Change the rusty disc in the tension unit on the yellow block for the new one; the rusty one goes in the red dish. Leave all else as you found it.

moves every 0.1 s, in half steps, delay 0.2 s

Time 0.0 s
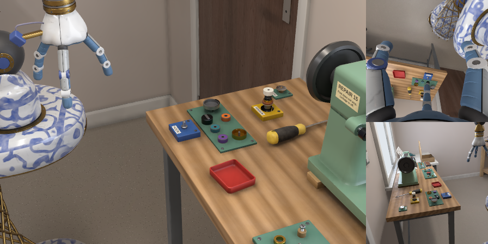C532 R445624493499600500492500600142t500418647i571541647m429541647e370552523

hold
B504501500
B512502500
B523504500
B533505500
B538506500
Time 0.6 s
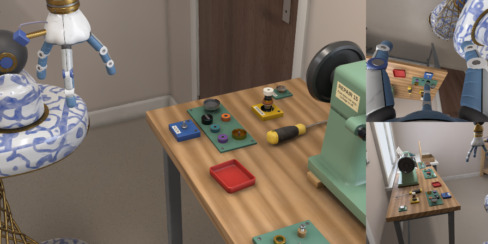C532 R448624494500600500493500600142t500418647i571541647m429541647e372552523

B537506500
B532505500
B523503500
B512502500
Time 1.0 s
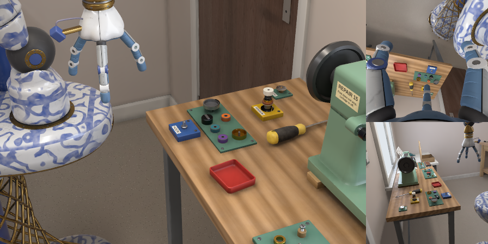C532 R464624498499600500493500600142t500418647i571541647m429541647e387552527

hold
hold
hold
hold
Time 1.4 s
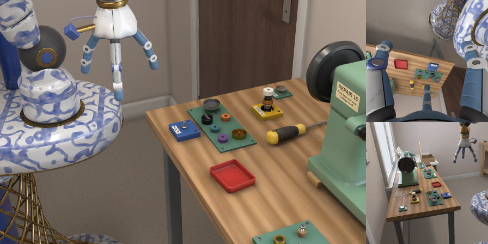C532 R468624499499600500493500600142t500418647i571541647m429541647e393552528

hold
hold
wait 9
R516502510500526500500t500504500i497498500m503498500
R534506521500554498500t500509500i492495500m508495500
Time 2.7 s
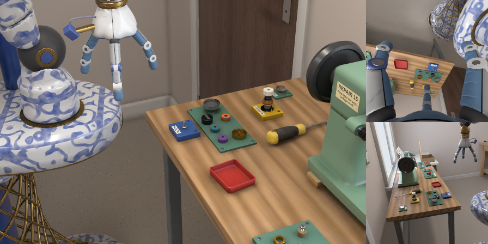C532 R468624499499600500493500600142t500418647i571541647m429541647e393552528

R549510531500574498500t500512500i490494500m510494500
R555510533500588500500t500510500i491495500m509495500
R559510535502594500500t500507500i491495500m509495500
R561512537502594498500t500506500i491495500m509495500
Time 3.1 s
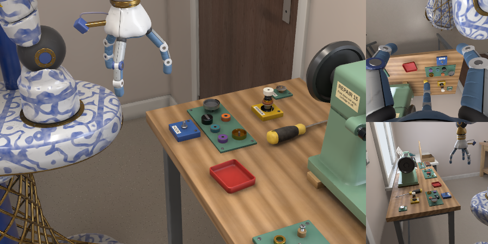C532 R476626504500600500535500594126t500429647i562535647m438535647e400549533

R559512537500594498500t500505500i491495500m509495500
R559510537500594500500t500506500i491495500m509495500
R559510537502596500500t500507500i491495500m509495500
R559512537502596498500t500508500i491495500m510495500
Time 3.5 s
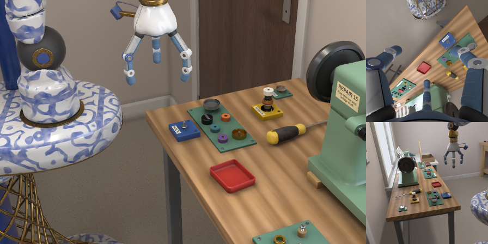C532 R489628512500600499588501548106t500436647i552530647m448530647e414546540

R559512537500596498500t500508499i490494499m510494499
R559510537500594498500t500508500i490494496m510494496
R559510537502594498500t500508500i490494492m510494491
R559510535502594498500t500508500i490494488m511494487
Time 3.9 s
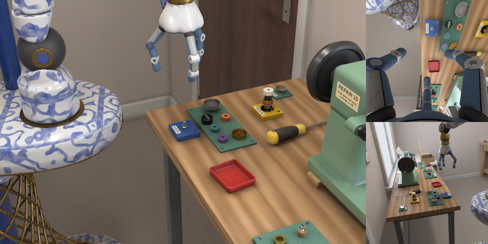C532 R502631520499600499597501477082t500446647i541524647m460523647e426546544

R559512535502596498500t500510496i490494490m510494490
R559512537500596498500t500512491i497498494m503498494e553514529
R559510537500596500500t500512489i497498497m503498498
R559510537500594500500t500512490i498499499
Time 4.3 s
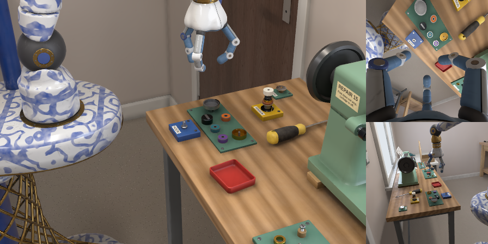C532 R515633528500600500558500419055t500457645i528516635m473516634e438548548

R559512535500594498500t500511496i494496497m509495496
R557512537500596498500t500497502i498499500m501499500
R557512537502596498500t500497499
R559512537502596498500t500499497
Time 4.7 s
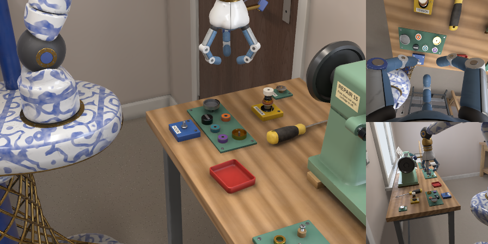C532 R527636536499600500491500400039t500472635i524514632m477513631e450553556

R559514535500596498500t500504497i500500499m500501500
R557518535500594500500t500508497i489494494m511494494
R555526535500594500500t500500499i501501500m499501500
R553532533500594498500t500499500
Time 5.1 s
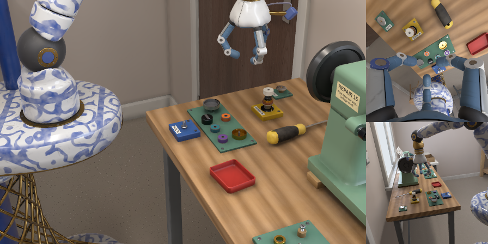C532 R540639544500600500427500432041t500470633i524514632m476514632e462560564

R545540529500594498500t500498501e543550537
R536548523500586498500
R522546514500552498500
R510538506502520498500
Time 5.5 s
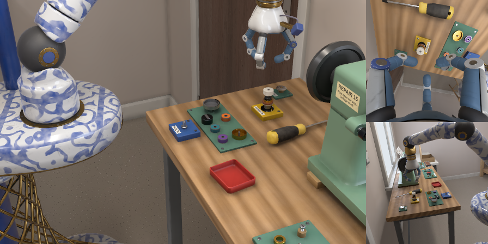C532 R551647550499600500400499495041t500471633i525514632m475514632e472571571

R502522502
R500506500500500500500
hold
R500500498
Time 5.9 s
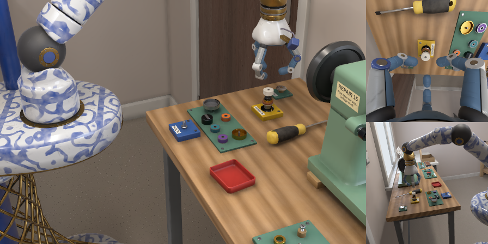C532 R553654552500600500401500511042t500471633i525515633m475515633e476576574

hold
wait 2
R500514504
R502530508
R502538508
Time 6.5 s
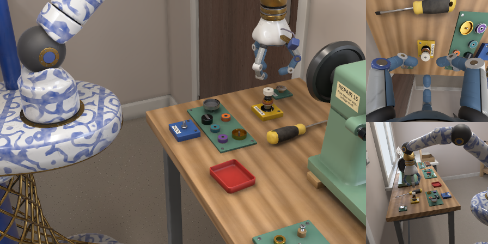C532 R553654552500600500401500511042t500471633i525515633m475515633e476576574

R502538508
R500536506
R500532502
R500528500
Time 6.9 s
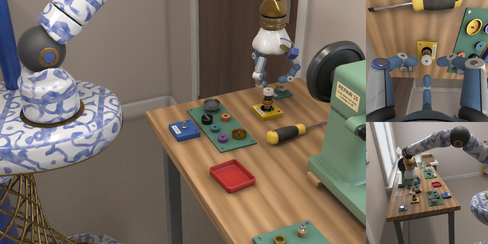C532 R553661553500600500401500511042t500471633i525515633m475515633e478578575

R500526500
R500516500
hold
hold
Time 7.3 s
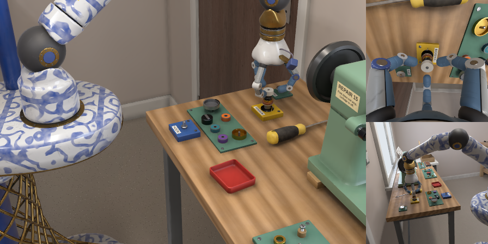C532 R554668553500600500401500511042t500471633i525515633m475515633e479580576

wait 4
Rt500506500i496497500m504497500
hold
Rt500506500i496497500m504497500
Ri495498500m505498500
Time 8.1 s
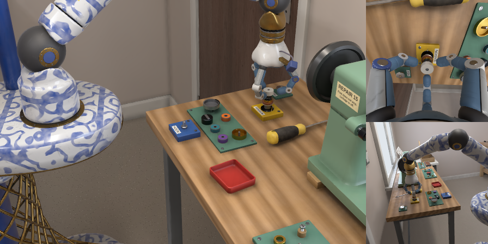C532 R554668553500600500401500511038t500474633i524514633m476514633e479581576

Rt500503500i495498500m505498500
Ri495498500m505498500
Rt500503500i496497500m504497500
Rt500503500i496497500m500500499
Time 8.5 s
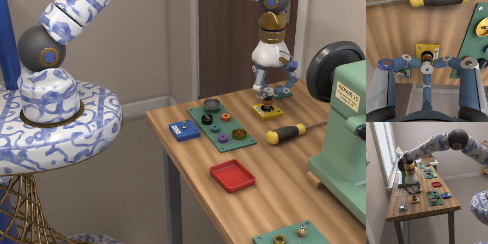C532 R553668553500600500401500511026t500479633i518511633m481511633e479581576

Rt500504500i500500499m499500500
R500500500t500501499i497499498m503498498
Rt500504496i493496495m509495495
Rt500505495i489494493m512493493
R500500500500476500500i490494494
R500498500500432500500
